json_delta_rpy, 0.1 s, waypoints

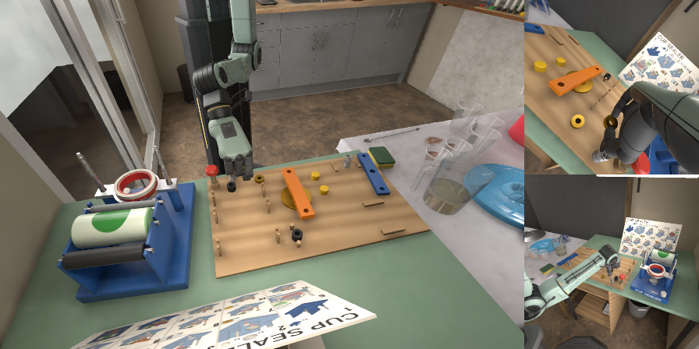R 411 -258 848, 3 -1 -100, 97 -25 3, 12, tips 23 34 129, 23 76 131, 8 54 76, -14 51 67. Camera 851 -519 1328, -57 44 -69, 62 79 -1

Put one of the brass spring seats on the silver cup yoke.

{"arm": {"position": {"x": -21.6, "y": -27.7, "z": 33.2}, "rotation": {"roll": 0.4, "pitch": 0.1, "yaw": -4.5}, "grip": 0.00, "thumb": {"thumb_x": 0.1, "thumb_y": 7.0, "thumb_z": -2.6}, "index": {"index_x": 1.3, "index_y": -8.6, "index_z": -3.5}, "middle": {"middle_x": 0.0, "middle_y": 0.0, "middle_z": -0.1}, "ring": {"ring_x": 0.0, "ring_y": -0.4, "ring_z": 0.2}}}
